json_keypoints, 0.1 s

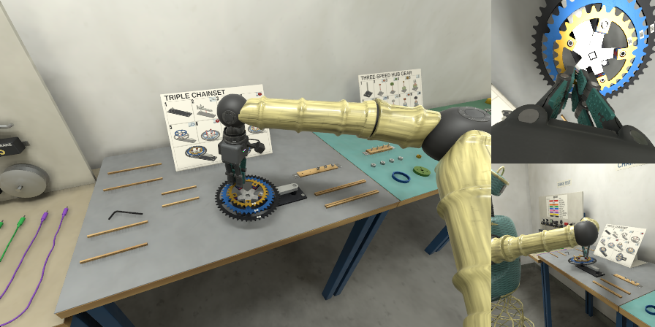R 661 64 935, 0 -1 -100, -94 34 0, 8. Base. Camera 138 5 1383, 81 5 -59, 6 -100 0
{"arm": {"points": [661.2, 65.2, 1055.2, 674.5, 59.6, 935.3, 648.1, 69.1, 935.2]}, "base": [0.0, 0.0, 0.000]}

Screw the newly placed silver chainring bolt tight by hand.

{"arm": {"points": [664.9, 62.7, 1054.0, 672.6, 54.5, 934.1, 658.6, 69.1, 933.9]}}
